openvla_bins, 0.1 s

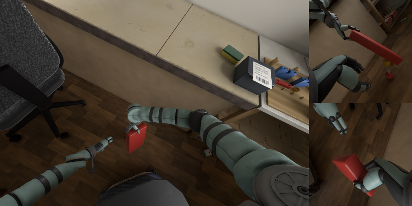R -100 174 706, 33 81 49, -60 -23 77, 2, tips 14 28 103, 18 44 104, 5 42 101. L -283 250 713, -1 27 96, -66 72 -21, 35, tips 12 -15 104, 18 -63 105, 4 -63 105. Base. Head -22 36. Camera 1056, 18 -45 -88

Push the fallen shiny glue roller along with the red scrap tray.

126 126 126 129 127 130 0 128 128 128 128 128 128 128 128 128 128 128 128 128 128 128 112 128 128 128 128 128 128 128 128 128 128 128 128 128 128
